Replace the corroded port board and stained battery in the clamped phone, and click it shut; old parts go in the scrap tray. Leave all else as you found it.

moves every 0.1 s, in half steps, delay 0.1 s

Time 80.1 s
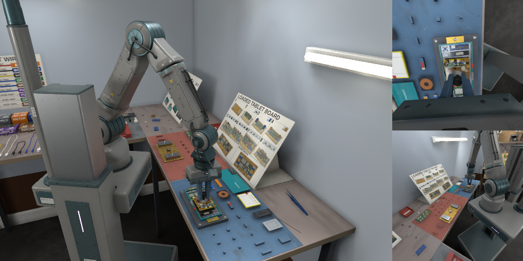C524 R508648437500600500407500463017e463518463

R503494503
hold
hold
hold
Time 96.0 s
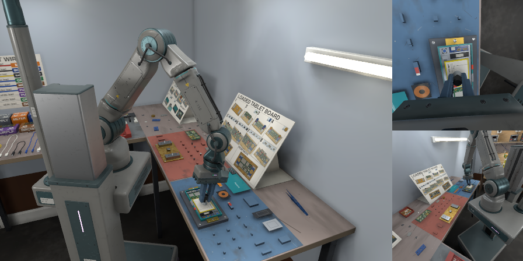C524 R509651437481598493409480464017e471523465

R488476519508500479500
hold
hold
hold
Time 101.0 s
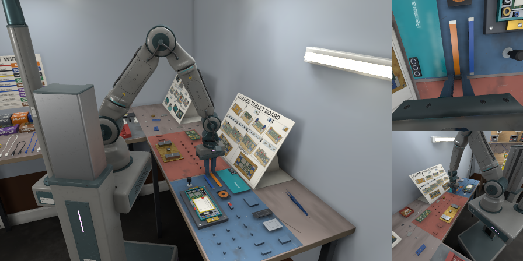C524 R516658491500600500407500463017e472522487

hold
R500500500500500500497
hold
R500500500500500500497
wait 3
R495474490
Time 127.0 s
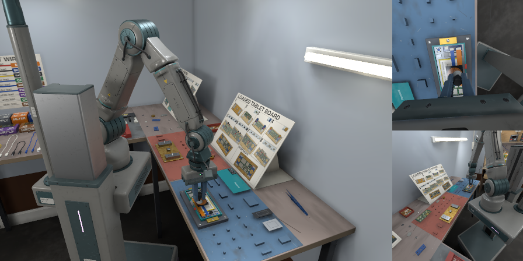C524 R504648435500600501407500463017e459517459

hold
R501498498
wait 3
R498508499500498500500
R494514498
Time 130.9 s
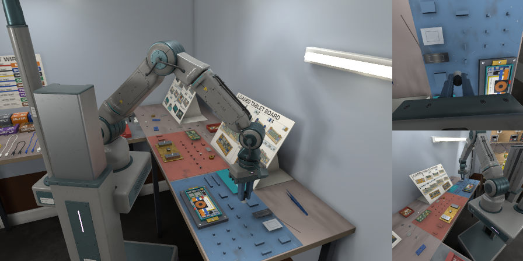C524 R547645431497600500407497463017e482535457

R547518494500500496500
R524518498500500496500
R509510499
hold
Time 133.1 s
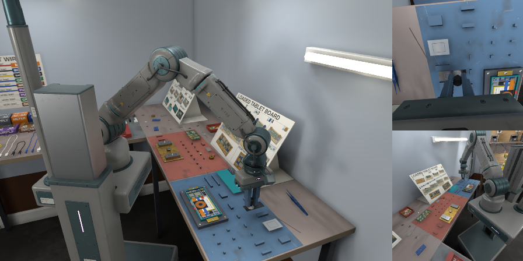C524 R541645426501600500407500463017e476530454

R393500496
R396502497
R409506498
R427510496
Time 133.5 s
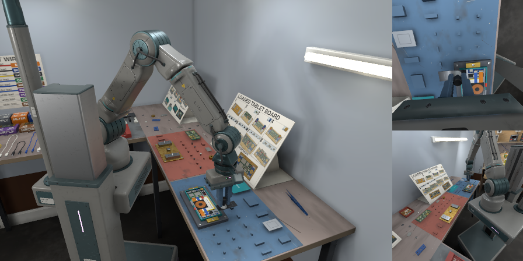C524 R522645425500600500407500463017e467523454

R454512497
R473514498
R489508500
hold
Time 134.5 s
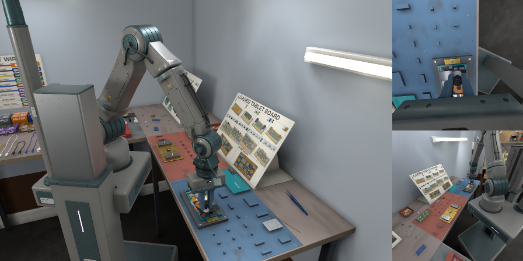C524 R510648424500600500407500463017e462521454

R502514490
R501508496
R500504500
R500504500
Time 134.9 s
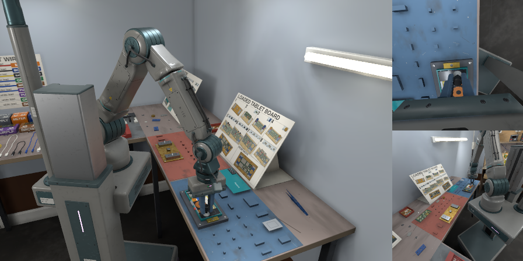C524 R510650422500600500407500463017e464522452

R502504501496500511500
R502504501492500521500
R504506501490500526500
R502508501490500526500
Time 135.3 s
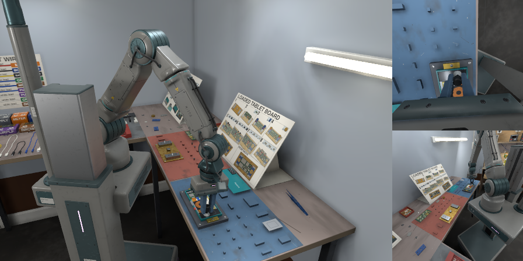C524 R510650422491600496408490463017e467524454

R502514501493500519500
R500518500
hold
hold
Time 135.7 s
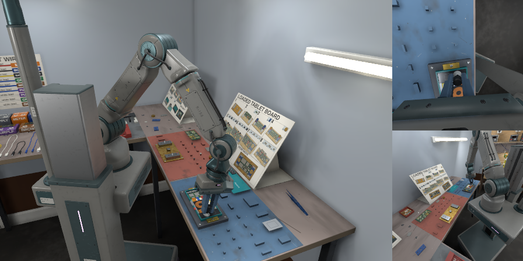C524 R511651422481598492409479463017e473527458

R500506500
R499494502501500498500
R494480511506500485500
R490468515510500474500
R489476511508500479500
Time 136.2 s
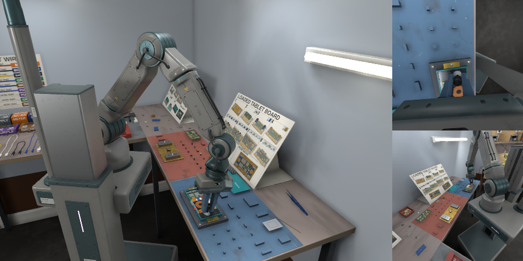C524 R511649423485599494409484463017e470524458

hold
R502500501
hold
R500498500
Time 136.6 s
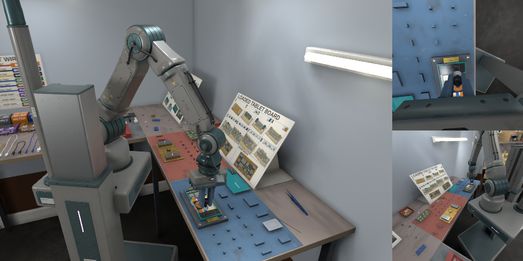C524 R509646425494600498407493463017e464521457

hold
R513498499
R536492495
R565492493501500498500
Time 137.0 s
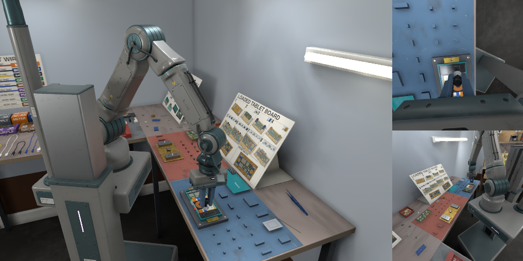C524 R511645424494600498407493463017e465522456

R590496487501500496500
R606498485
R611500484501502496500
R610502486
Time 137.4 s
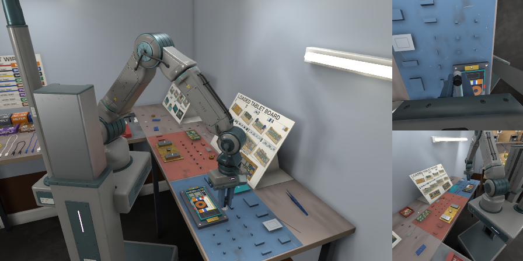C524 R528644422495600498407495463017e472527455

R608502485500500494500
R597508488
R579516489501500496500
R557520492501500496500
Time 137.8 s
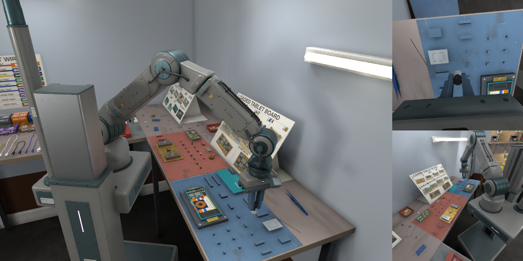C524 R550645420497600499407497463017e484540452

R534522496502500494500
R513516499
R503508499
R500502500
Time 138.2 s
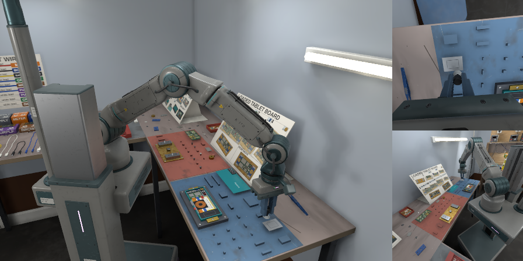C524 R559649419500600501407500463017e489547449

hold
hold
R504502484
R509508471
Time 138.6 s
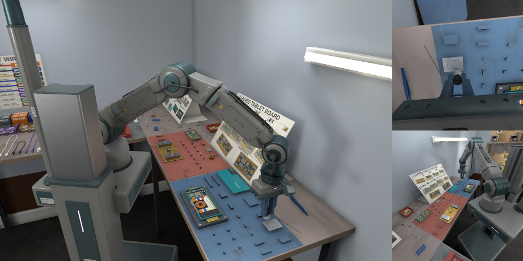C524 R559650419500600501407500463017e489547449

R506518472
R504524484
R502520494
R501512498
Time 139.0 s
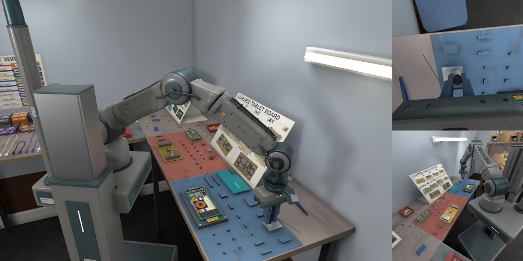C524 R561653414500600501407500463017e491552446

R500510500
R500512500
R500514500
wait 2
R492486505e495484513
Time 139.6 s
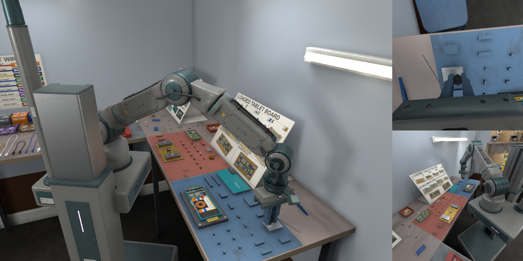C524 R561653414500600501407500463017e491552446

R479462511
R452448531
R421458545
R407478553
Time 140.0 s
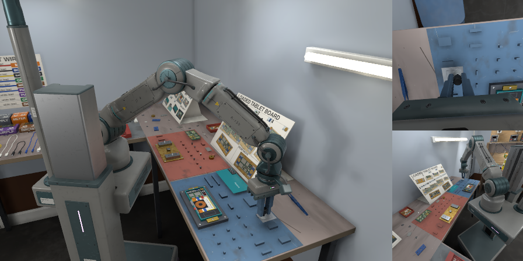C524 R553646418500600500407501463017e487544450

R404492556
R401498557
R401498559
R401500557
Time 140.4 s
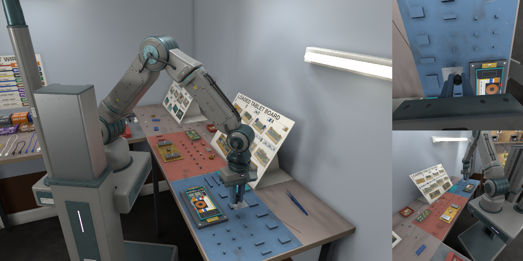C524 R532644429501600500407501463017e474528456

R403500557
R404500556
R407502554
R420506547
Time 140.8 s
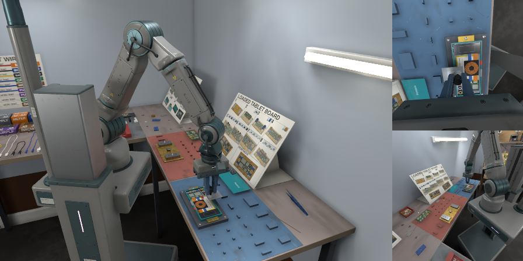C524 R512644441500600500407500463017e462518463

R436510538
R456514526
R475514514
R489508507
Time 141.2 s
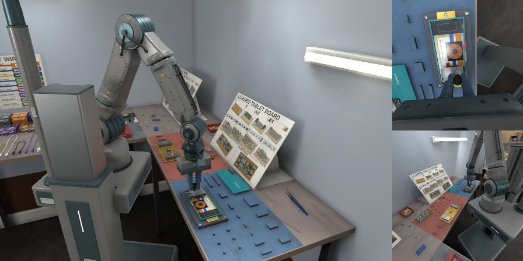C524 R499647448500600500407500463017e455514466

hold
R500500500
hold
hold
hold
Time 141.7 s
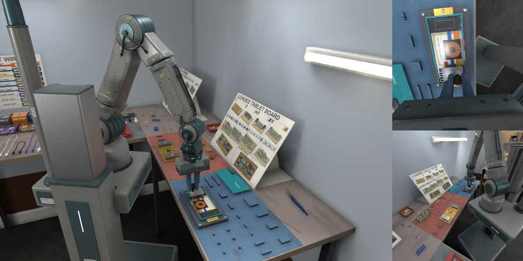C524 R499647448500600500407500463017e455514466

R497508501
R497514501
R498514499
R498508499
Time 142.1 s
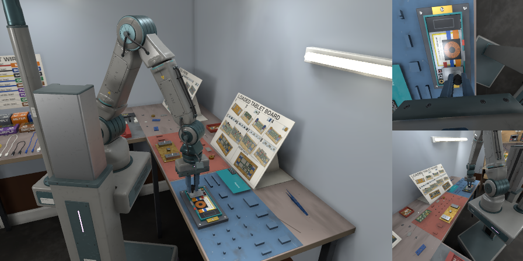C524 R498649448500600500407500463017e457515466

R501506503
R502508501
R502508501496500509500
R504510501492500521500
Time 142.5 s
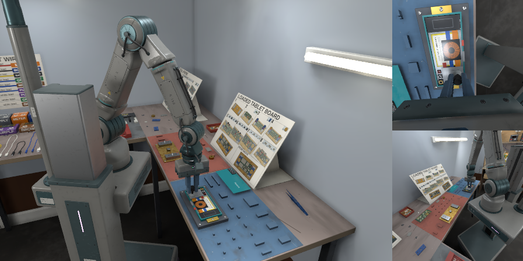C524 R498650448499600500407500463017e457515466

R504512501490500526500
R504512501490500526500
R502518501494500517500
R502522501
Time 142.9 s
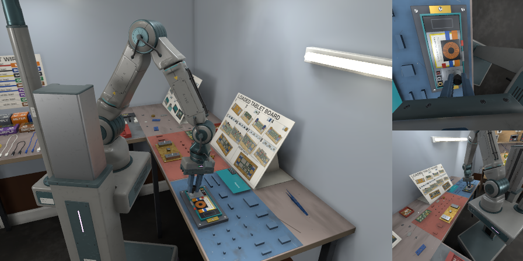C524 R499650448482598493409481464017e464518471

hold
hold
R499508502
R499496504503498499500
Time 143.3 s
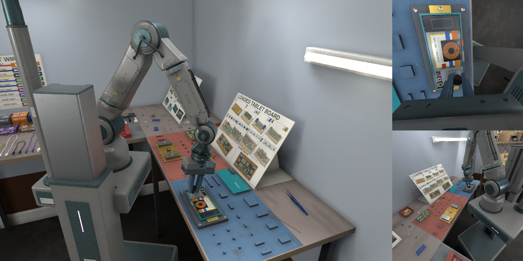C524 R499650448481598493409480464017e466519472

R494484511508498486500
R492472516510500474500
R492476510508502479500
R497490503503500493500
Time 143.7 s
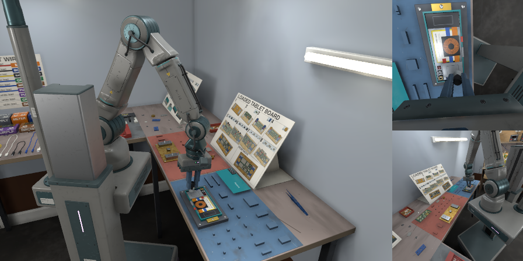C524 R497646451493600497407492463017e458515471

R502500501
hold
R503498503
R518494513
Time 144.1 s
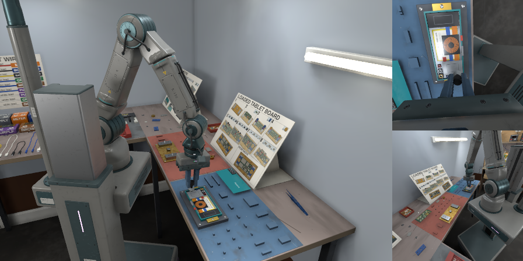C524 R497646451494600498407494463017e456513470

R537490527501500498500
R560492544
R577498555501500496500
R586502561
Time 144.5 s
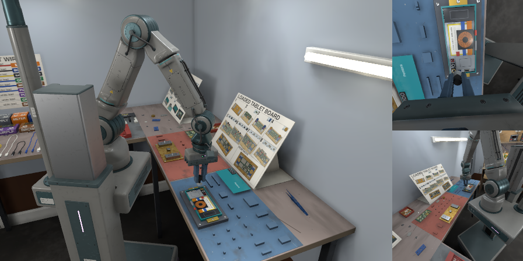C524 R507644458495600498407495463017e458514473

R585500562501500496500
R584502562501500496500
R579506558501500496500
R567512549501500496500
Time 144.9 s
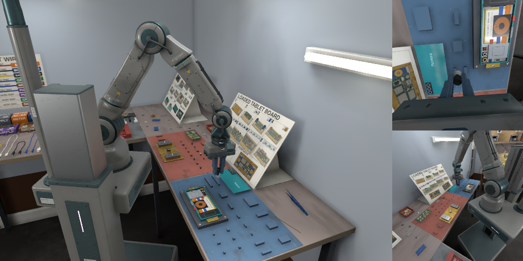C524 R525644471497600499407497463017e467519477

R552518537502500494500
R532520523
R515518510501500496500
R505512504
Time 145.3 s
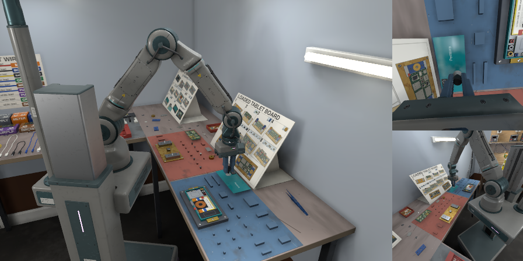C524 R534648478499600500407499463017e474524480

hold
hold
hold
R504514491
R507528481
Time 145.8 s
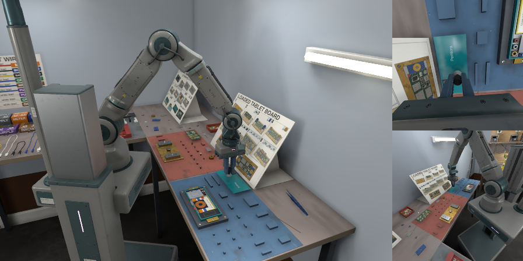C524 R535649478500600500407500463017e475525480

R506526485
R502514494500502500500
R500508500
R500510500
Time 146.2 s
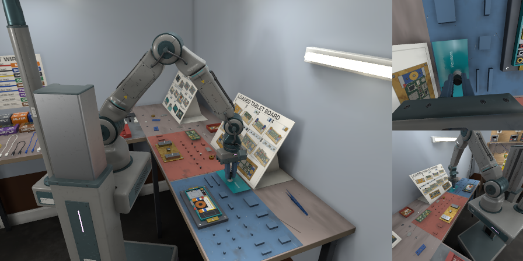C524 R536653476500600500407500463017e479527479

hold
hold
R494484493
R483460483
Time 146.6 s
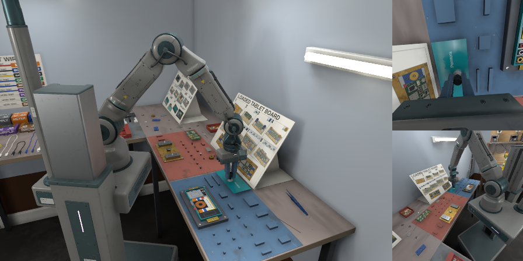C524 R535653476500600500407500464017e478527479

R463450456
R444458434
R434478419
R429492417
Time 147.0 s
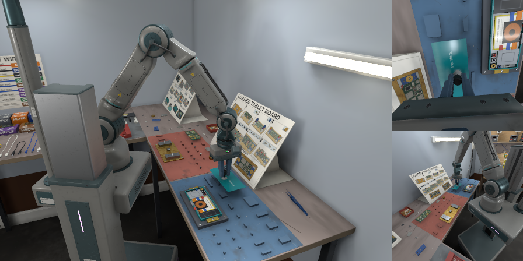C524 R527645465500600501407501464017e470521475

R429498417
R434500419
R443504431
R453508444
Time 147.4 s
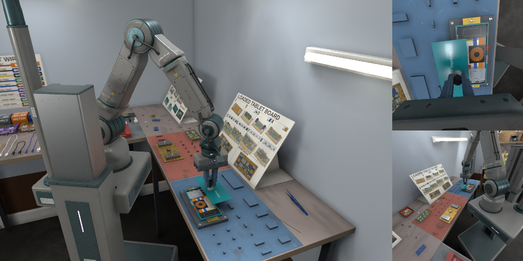C524 R513644448500600501407500464017e462517467

R467510462
R481512478500500500500
R493508491
hold
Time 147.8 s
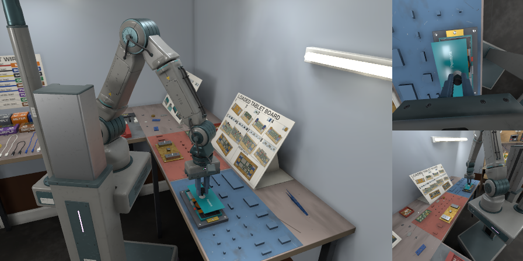C524 R507647440500600501407500464017e459517463

hold
R491508490500502500500
R484514481500504500500
R489514485
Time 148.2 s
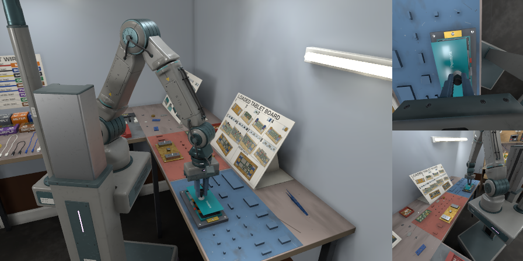C524 R506648439500600501406500465017e460517462

R496508494
R500504500
R500504500499500502500
R502504501496500511500
